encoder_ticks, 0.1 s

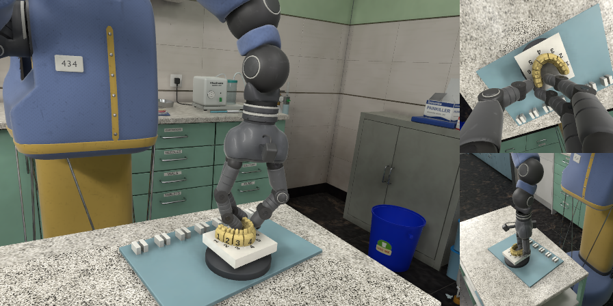R joints 123 -8 -126 100 -48 26 -53, 667 198 932, 1 -5 -100, -37 -93 4, 8, tips 0 -17 176, 15 21 178, -15 7 176. Torso joints 648. Base. Camera 1118 -103 1201, -84 48 -27, 48 88 6
3448,1962,611,3181,1498,2345,1446,8,0,-17,176,15,21,178,-15,7,176,648,0,0,2048

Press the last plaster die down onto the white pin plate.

3456,1966,616,3182,1494,2352,1444,16,0,-24,177,15,23,178,-15,16,177,648,0,0,2048
